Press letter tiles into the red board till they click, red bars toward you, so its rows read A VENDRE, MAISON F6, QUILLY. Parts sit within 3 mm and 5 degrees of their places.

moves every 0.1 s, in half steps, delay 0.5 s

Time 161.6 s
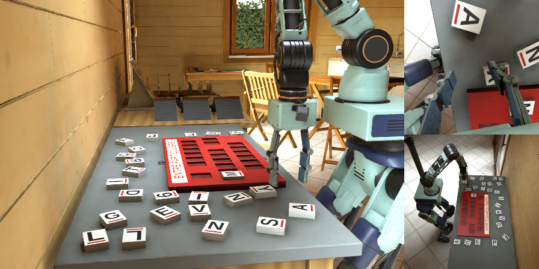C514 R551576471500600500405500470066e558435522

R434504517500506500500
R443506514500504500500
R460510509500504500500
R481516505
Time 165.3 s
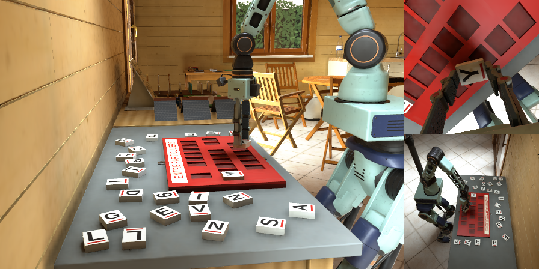C514 R530571558500600499566501575053e576425552

R497506540502534500500
R499514518502516500500
R499520504
R500514498
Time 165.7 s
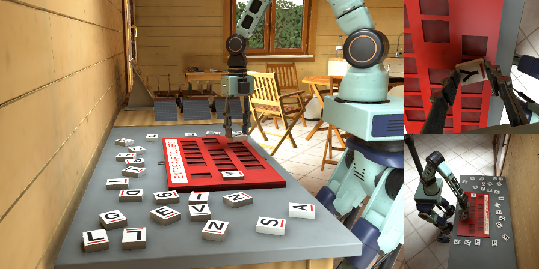C514 R529571577500600499596500528053e574428558

hold
hold
hold
R501510506
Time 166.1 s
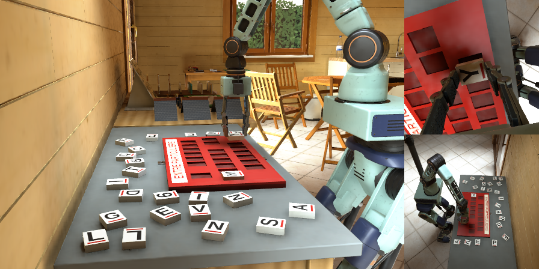C514 R528574582500600500599500512053e571430560

R500520512500498500500
R500522510
R502518502
R500516500
R500516500
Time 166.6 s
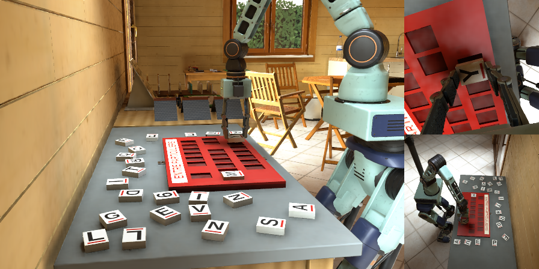C514 R529575582500600500599500512053e571431561

R500520500
R500522502
R500522502
R500520502
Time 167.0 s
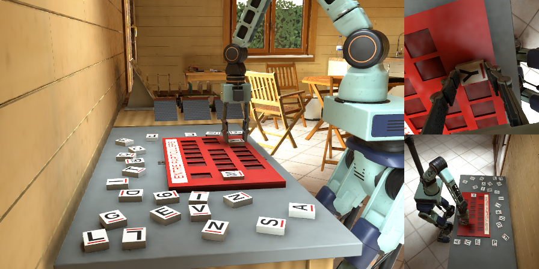C514 R529579584500600500599500513053e568433563

R500510502
R500502502
R500500502
hold
